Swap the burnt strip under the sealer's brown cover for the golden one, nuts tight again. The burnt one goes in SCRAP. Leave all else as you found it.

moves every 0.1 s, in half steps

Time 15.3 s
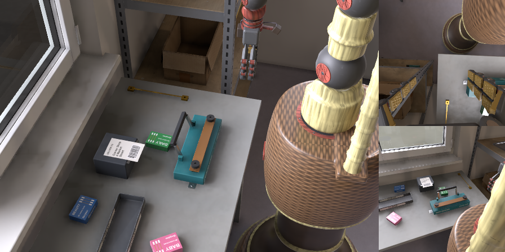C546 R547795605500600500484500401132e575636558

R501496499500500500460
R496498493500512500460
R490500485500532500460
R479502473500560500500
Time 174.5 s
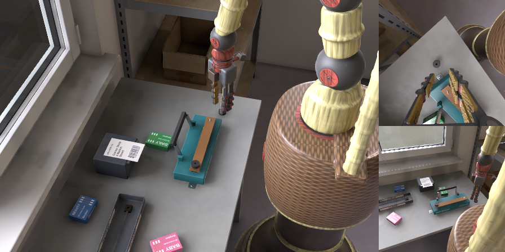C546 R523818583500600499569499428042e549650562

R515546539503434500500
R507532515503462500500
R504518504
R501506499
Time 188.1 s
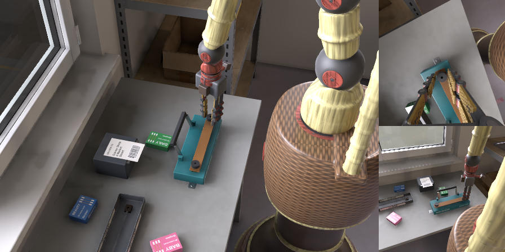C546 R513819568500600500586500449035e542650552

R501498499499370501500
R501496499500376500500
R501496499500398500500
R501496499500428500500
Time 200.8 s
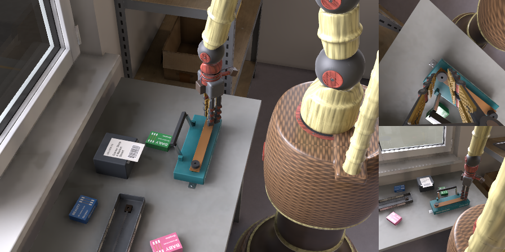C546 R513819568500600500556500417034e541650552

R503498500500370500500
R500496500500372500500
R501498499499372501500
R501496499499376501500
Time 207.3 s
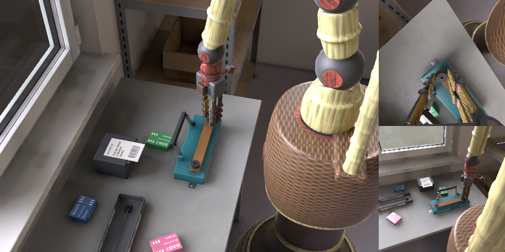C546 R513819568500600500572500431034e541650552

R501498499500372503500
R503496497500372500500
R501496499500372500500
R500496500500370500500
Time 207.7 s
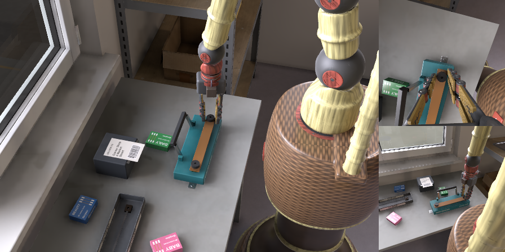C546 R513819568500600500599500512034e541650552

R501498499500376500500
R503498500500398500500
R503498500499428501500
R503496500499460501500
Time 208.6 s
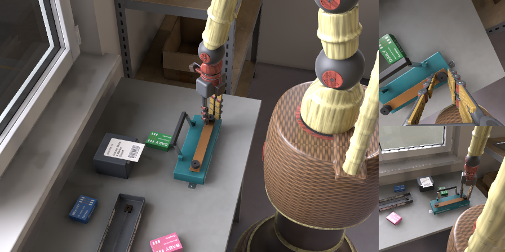C546 R513819568500600500570500571034e541650552

R503498500500510500500
R503496500500526500500
R500496500500548500500
R500496500500580500500
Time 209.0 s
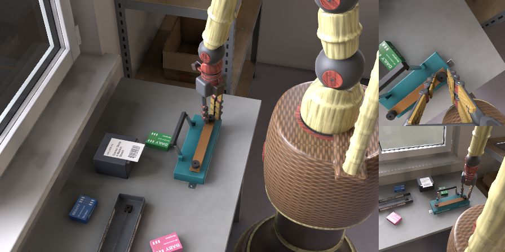C546 R513819568500600500581500558027e541650552

R501498499501604499500
R500498500501616499500
R503498500500618500500
R503498500500620500500
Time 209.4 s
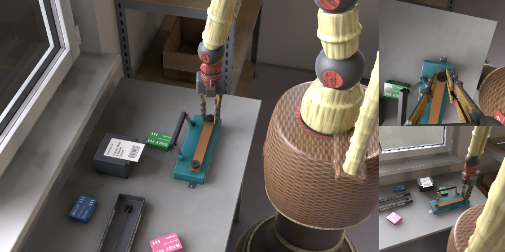C546 R513819568500600500599500487026e541650552

R503498500500620500500
R503498500501620499500
R503498500501618499500
R503498500500618500500
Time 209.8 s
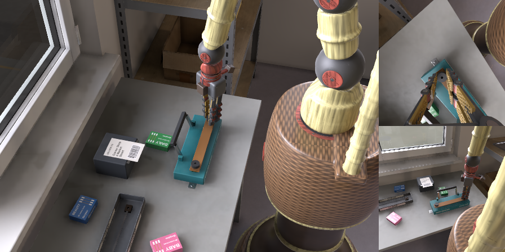C546 R513819568500600500558500418025e541650552

R503498500500620500500
R503498500500620500500
R503498500500620500500
R503498500500620500500
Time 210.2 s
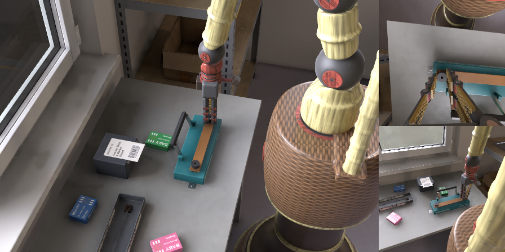C546 R513819568500600500479500402025e541650553

R503498500500620500500
R503498500501620499500
R503498500501618499500
R501498499500610500500
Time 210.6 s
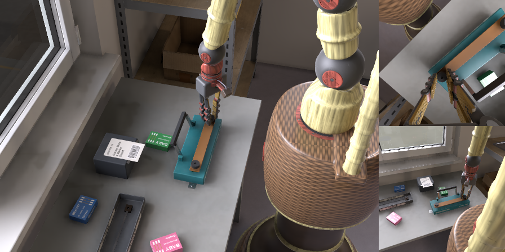C546 R513819568500600500414500449025e541650553

R501498499500600500500
R501498499500590500500
R501498499500582500500
R501498499500574500500
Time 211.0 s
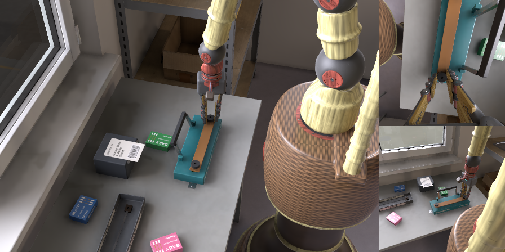C546 R513819568499600500401499511025e541650553

R501498499500568500500
R501498499499564499500
R501498499499560499500
R501498499500558500500e500506497
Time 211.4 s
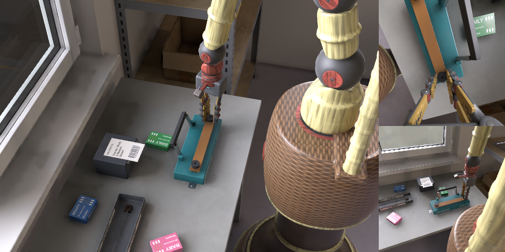C546 R513819568499600500415499553025e541650553

R501498499500558500500
R501498499500558500500
R501498499500558500500
R501498499499558499500
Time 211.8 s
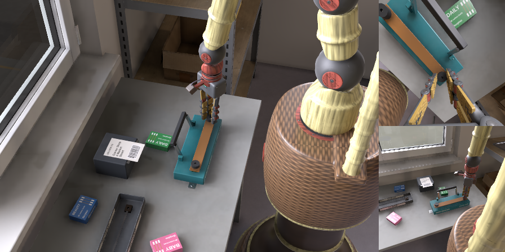C546 R513819568499600500443499582025e541650552

R501498499499558499500
R501498499500558500500
R501498499500558500500
R501498499500558500500
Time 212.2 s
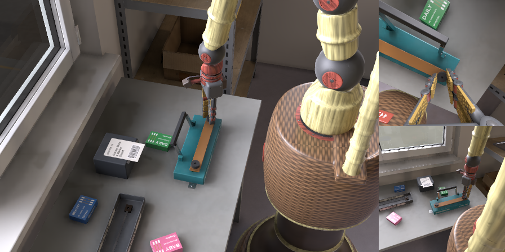C546 R513819568500600500479500598025e541650552

R501498499500558500500
R501498499500558500500
R500498500500556500500
R500498500500538500500
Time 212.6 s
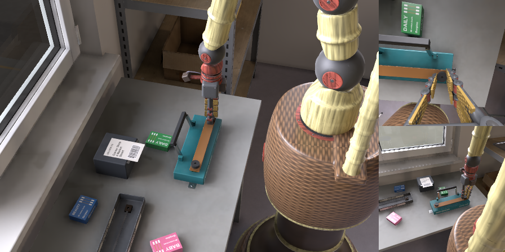C546 R513819568500600500517500599025e541650552

hold
R501498499500494500500
hold
hold
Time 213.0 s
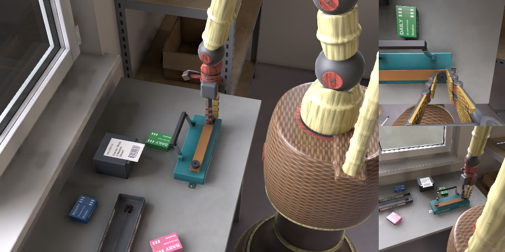C546 R513819568500600500521500598025e541650552

hold
hold
R501498499500500500500
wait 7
R501498499500500500535
hold
hold
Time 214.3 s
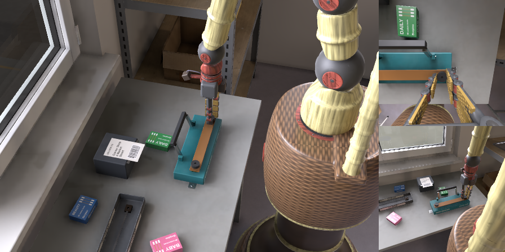C546 R513819568500600500521500598026e541650552

hold
hold
R503496500
hold
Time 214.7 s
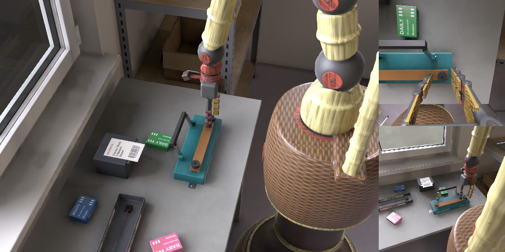C546 R513819568500600500521500598057e541650552

hold
R501496499
R501480499
R500460500500496500500
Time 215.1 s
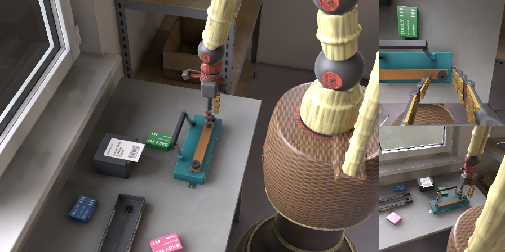C546 R513817568500600500521500598060e541649552

R501426501500478503500
R504400499500454500500
R501384499500436500500
R501386499500428500500
